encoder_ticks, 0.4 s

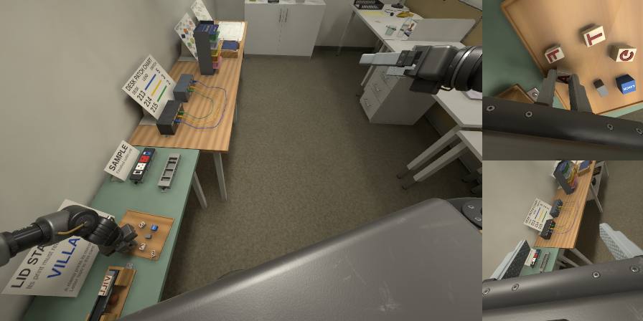R joints 58 118 -45 142 -25 -8 -40, 419 -453 640, 91 18 -36, 4 -93 -37, 110. L joints 58 41 -109 82 -47 -18 -29, 430 348 29, 0 0 -100, 39 -92 0, 21. Torso joints 917. Camera 120 -24 844, 57 -19 -80, -32 -95 0
2709,3393,1532,3666,1767,1952,1592,110,2707,2514,813,2977,1515,1843,1716,21,917

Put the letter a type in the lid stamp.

2711,3394,1530,3666,1768,1953,1591,110,2724,2537,818,3033,1499,1812,1736,17,917
